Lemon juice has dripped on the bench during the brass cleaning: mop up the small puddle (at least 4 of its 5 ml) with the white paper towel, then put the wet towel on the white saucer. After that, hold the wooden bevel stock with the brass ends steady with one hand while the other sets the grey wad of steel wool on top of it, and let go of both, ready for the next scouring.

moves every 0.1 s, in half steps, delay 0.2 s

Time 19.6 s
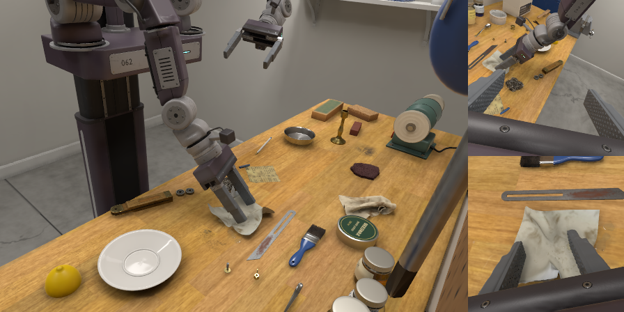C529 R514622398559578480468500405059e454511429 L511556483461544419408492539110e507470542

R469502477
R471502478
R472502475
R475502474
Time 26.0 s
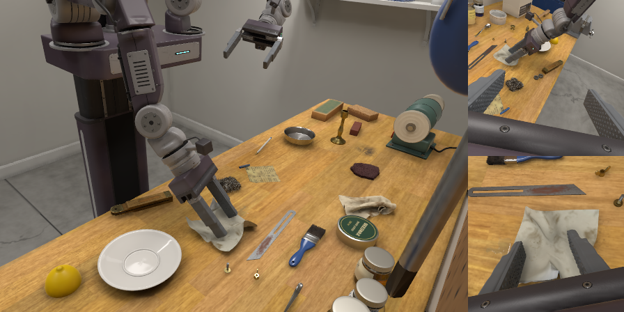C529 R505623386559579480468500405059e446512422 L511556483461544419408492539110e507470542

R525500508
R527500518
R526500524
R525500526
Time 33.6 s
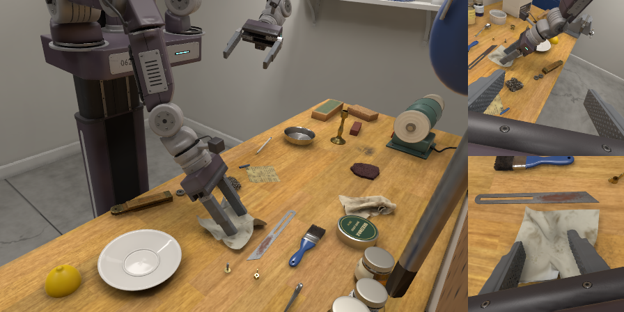C529 R511623389558579480468500405059e449513424 L511556482461544419408492539110e507470542

R520500532
R514500534
R505500534
R495500524
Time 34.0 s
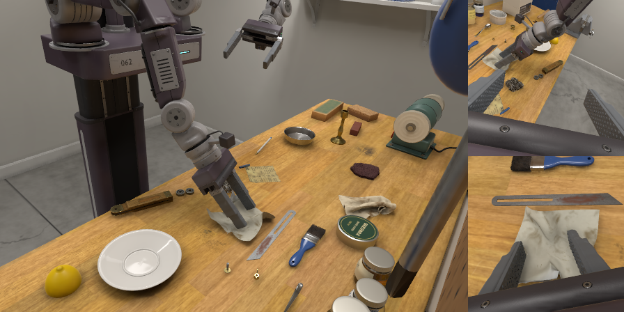C529 R516622396558579480468500405059e454513429 L511556483461544419408492539110e507470542

R479502505
R471500487
R468502479
R469502477
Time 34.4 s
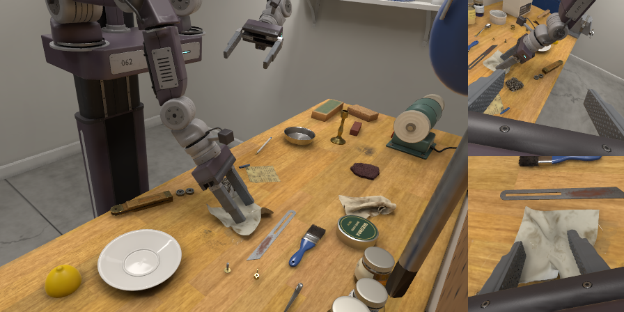C529 R514622398559578480468500405059e454511430 L511556483461544419408492539110e507470542

R469502477
R470502476
R473502473
R480502468
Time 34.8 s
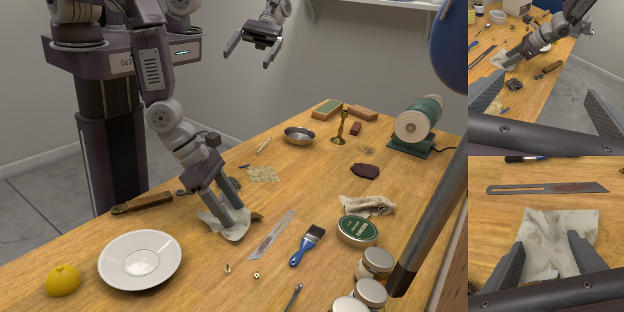C529 R507622392559578480468500405059e449511425 L511556483461544419408492539110e507470542

R490502466
R503502477
R516500495
R523500512
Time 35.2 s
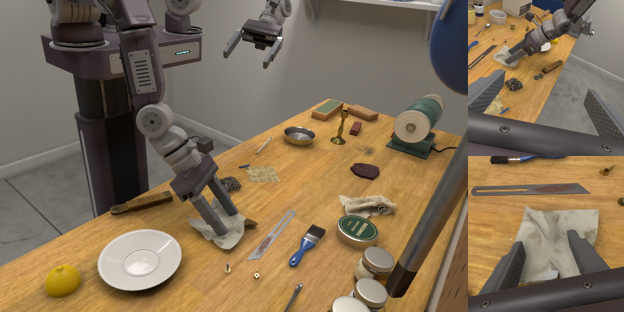C529 R505622387559578481468500405059e447512422 L510556483461544419408492539110e507470542

R526500524
R519500530
R513500527
R506500519
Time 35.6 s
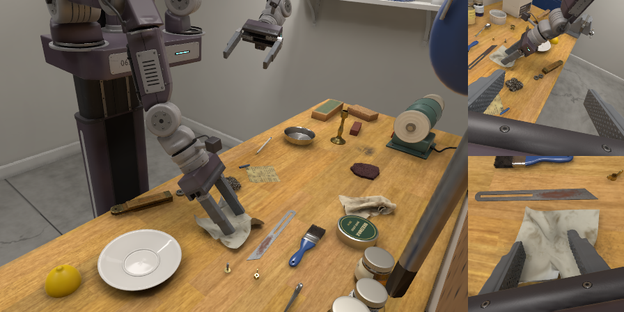C529 R510622389558579480468500405060e449513424 L511556482461544419408492539110e507470542

hold
R502500505
R501500503
hold
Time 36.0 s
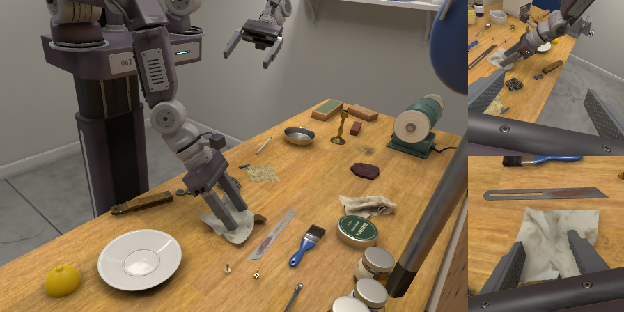C529 R511622392559579480468500405060e451512426 L511556483461544419408492539110e507470542

R501500503500500500490
R501500503500500500490
R501500503500500500490
R499500502500500500490
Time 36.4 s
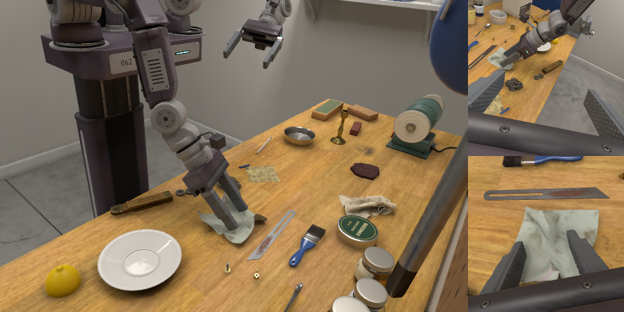C529 R511622392558579480468500405050e451512426 L511556483461544419408492539110e507470542

R499502502500498500490
R500500500500498500490
R500500500500500500490
R500500500500500500490
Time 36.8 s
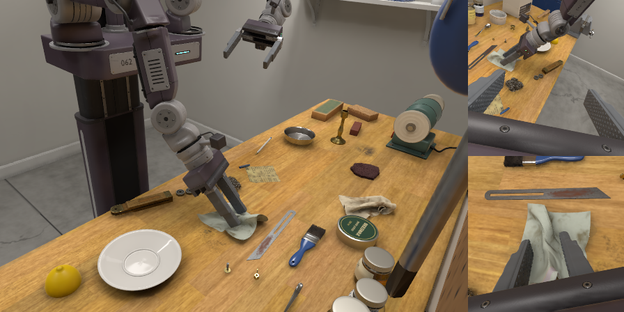C529 R511622392559579480468500405030e451512426 L511556483461544419408492539110e507470542

R499502502500500500490
R499500502500500500490
R499500502500500500491
R500502500500500500495
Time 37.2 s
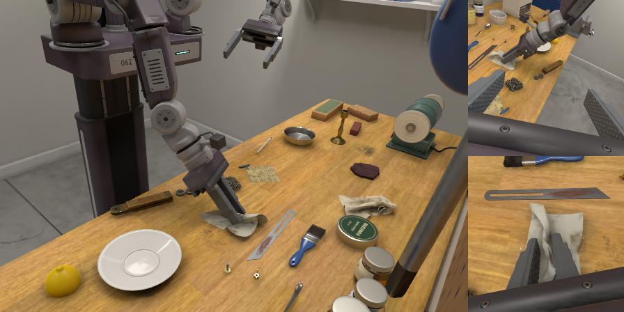C529 R511622392559579480468500405010e451512426 L511556483461544419408492539110e507470542

R499500502500500500495
hold
hold
hold
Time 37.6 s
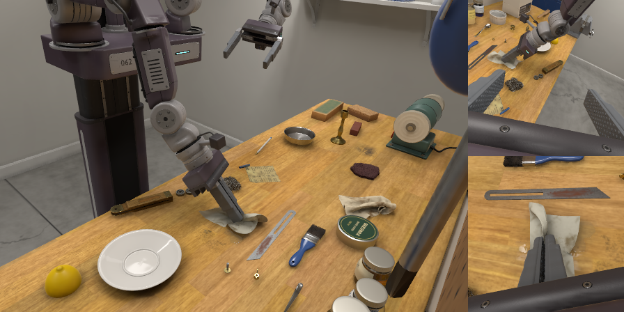C529 R511622392559578480468500405002e451512426 L511556483461544419408492539110e507470542

R499502502
hold
R499500502
hold
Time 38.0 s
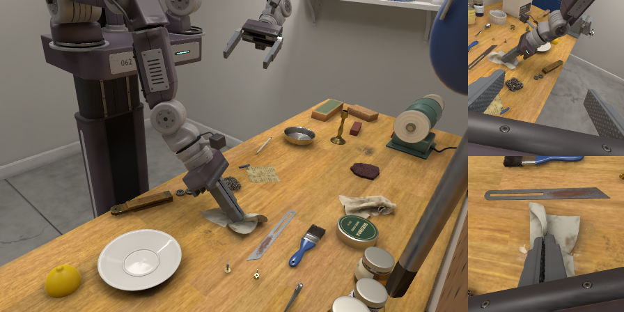C529 R511622392559578480468500405002e451512426 L511556483461544419408492539110e507470542

hold
hold
hold
hold
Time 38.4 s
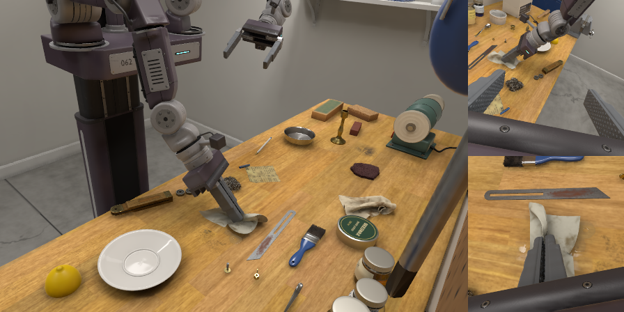C529 R511622392559578480468500405002e451512426 L511556483461544419408492539110e507470542

R499502502
hold
R499500502
hold
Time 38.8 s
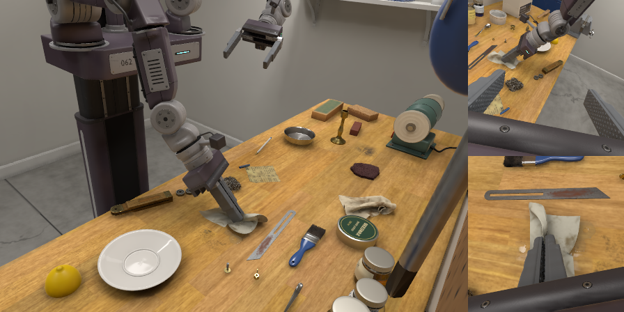C529 R511622392559578480468500405002e451512426 L511556483461544419408492539110e507470542

hold
hold
hold
hold
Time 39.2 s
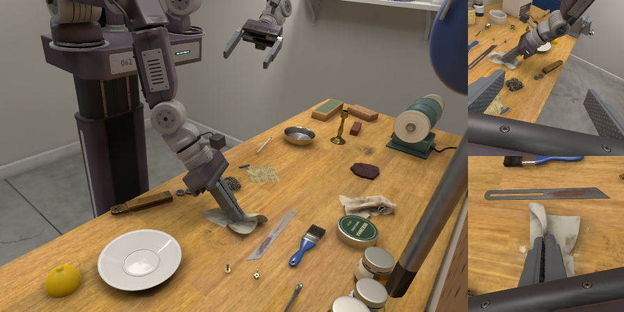C529 R511622392559578480468500405002e451512426 L511556483461544419408492539110e507470542

R499502502
hold
hold
R499500502
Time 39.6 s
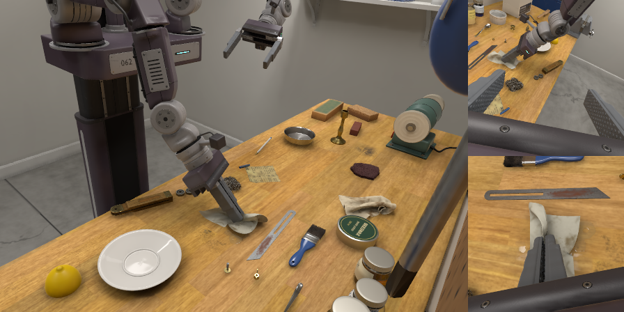C529 R511622392559578480468500405002e451512426 L511556483461544419408492539110e507470542

hold
hold
hold
hold
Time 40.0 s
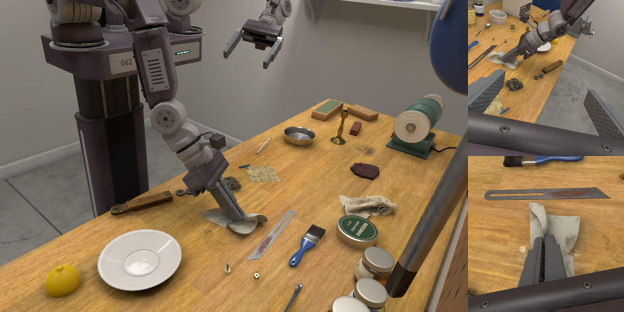C529 R511622392559578480468500405002e451512426 L511556483461544419408492539110e507470542

hold
hold
R499502502
hold
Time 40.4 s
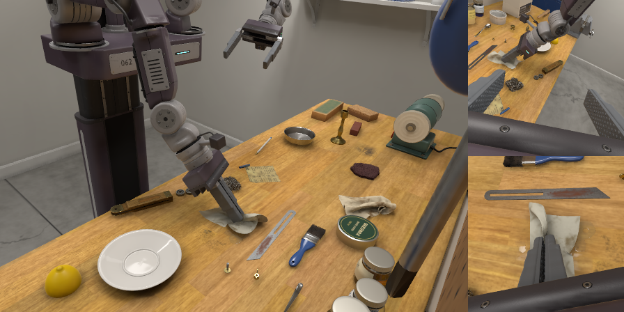C529 R511622392559578480468500405002e451512426 L511556483461544419408492539110e507470542

R499500502
hold
hold
hold
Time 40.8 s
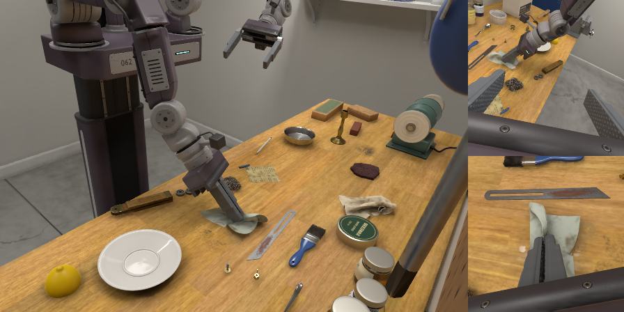C529 R511622392559578480468500405002e451512426 L511556483461544419408492539110e507470542

hold
hold
R503502504
R510502507
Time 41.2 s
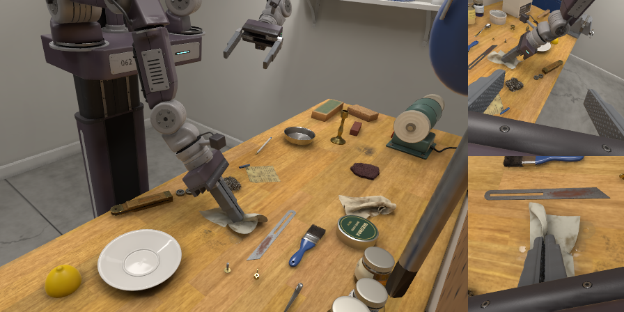C529 R511622392559578480468500405002e451512426 L511556483461544419408492539110e507470542

R519500512
R529500514
R530500520
R527500527
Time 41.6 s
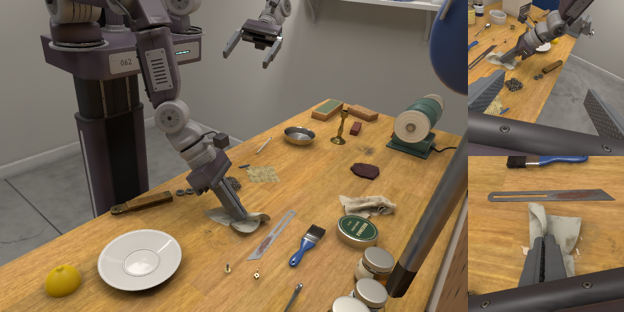C529 R513622393559579480468500405002e452512427 L510556483461544419408492539110e507470542

R520500531
R514500534
R502500528
R485500512
